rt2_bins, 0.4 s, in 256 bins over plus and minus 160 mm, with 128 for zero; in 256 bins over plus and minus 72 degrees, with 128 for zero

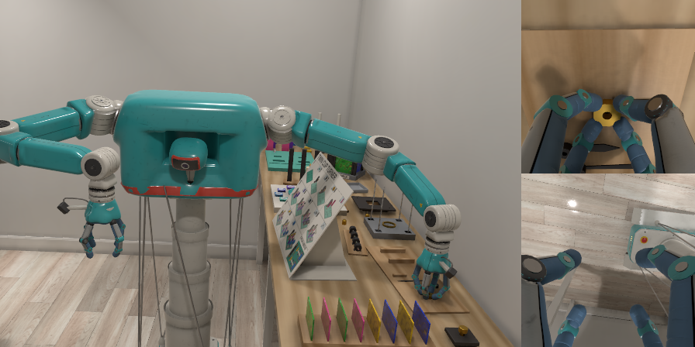R 411 -196 126, 0 0 -100, -78 62 0, 67, tips 0 -40 123, 41 0 123, 0 40 123, -40 0 123. L 439 640 19, 0 0 -100, 71 -70 0, 19, tips 0 16 123, 17 0 123, 0 -17 123, -16 0 123. Base. Camera 1527 42 665, -95 11 -29, 10 99 6

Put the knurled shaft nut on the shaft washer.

0 128 128 128 128 128 128 120 128 128 128 128 128 128 128 128 128 128 128 128 128 128 144 128 128 128 246 128 128 128 128 128 129 128 127 129 127 128 129 128 128 128
